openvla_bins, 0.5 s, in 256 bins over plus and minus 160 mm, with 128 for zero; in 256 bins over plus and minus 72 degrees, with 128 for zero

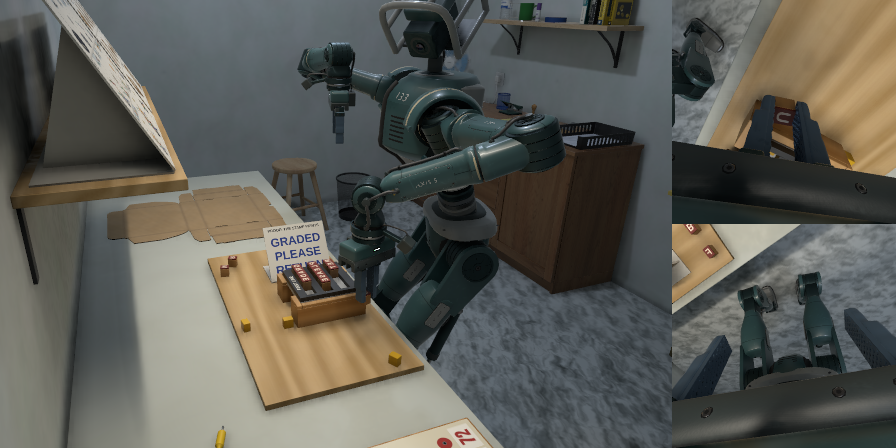R 5 -247 1471, -1 92 39, -7 -38 92, 110. L 60 139 1073, -1 92 38, -76 24 -61, 19. Base. Camera 628, 1 -92 -39

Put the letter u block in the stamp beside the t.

128 128 128 128 128 128 255 91 81 172 127 154 138 21 128 128 128
